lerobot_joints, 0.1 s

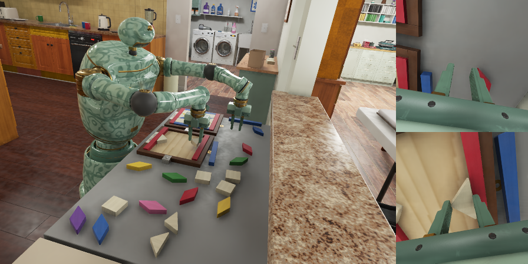R joints 110 15 -95 94 -122 103 -54, 534 -21 54, -1 0 -100, 98 18 -1, 38. L joints 111 23 -92 65 127 -108 -2, 671 160 84, 0 -1 -100, 98 18 -1, 29. Torso joints 136. Base. Camera 962 -982 592, -36 83 -43, 90 43 8
{"right_j1.pos": 109.6, "right_j2.pos": 15.4, "right_j3.pos": -95.0, "right_j4.pos": 93.8, "right_j5.pos": -122.1, "right_j6.pos": 102.7, "right_j7.pos": -54.0, "right_grip.pos": 35, "left_j1.pos": 110.8, "left_j2.pos": 22.7, "left_j3.pos": -91.8, "left_j4.pos": 65.2, "left_j5.pos": 126.6, "left_j6.pos": -107.9, "left_j7.pos": -2.4, "left_grip.pos": 27, "t1.pos": 136.2, "forward.pos": 0.0, "left.pos": 0.0, "turn_left.pos": 0.0}

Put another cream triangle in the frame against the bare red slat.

{"right_j1.pos": 109.3, "right_j2.pos": 15.4, "right_j3.pos": -95.1, "right_j4.pos": 93.9, "right_j5.pos": -122.2, "right_j6.pos": 102.5, "right_j7.pos": -54.3, "right_grip.pos": 0, "left_j1.pos": 110.8, "left_j2.pos": 22.8, "left_j3.pos": -91.8, "left_j4.pos": 65.3, "left_j5.pos": 126.6, "left_j6.pos": -107.9, "left_j7.pos": -2.4, "left_grip.pos": 27, "t1.pos": 136.2, "forward.pos": 0.1, "left.pos": 0.1, "turn_left.pos": 0.0}
